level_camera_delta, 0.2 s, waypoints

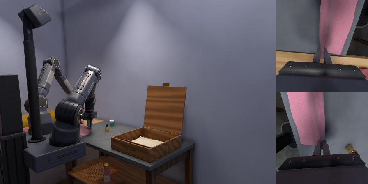R -373 444 1593, -1 100 0, 68 1 74, 7. L -522 444 1731, 0 100 0, -68 0 -73, 12. Base. Camera 494, 0 12 99, 100 3 0

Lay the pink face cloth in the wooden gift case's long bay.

R500451486499500500497 L499452487500500500489 B500500500
